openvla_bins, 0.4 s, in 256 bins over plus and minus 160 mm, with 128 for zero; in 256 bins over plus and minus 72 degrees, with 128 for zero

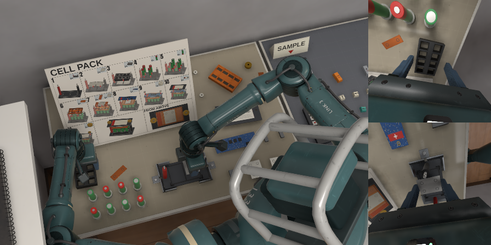R 21 125 1367, -1 44 90, 27 87 -42, 55. L -312 140 1369, -3 45 89, -98 17 -11, 78. Base. Camera 2144, 2 -44 -90

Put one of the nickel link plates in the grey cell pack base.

128 139 149 128 128 128 105 128 128 128 128 128 128 181 128 128 128
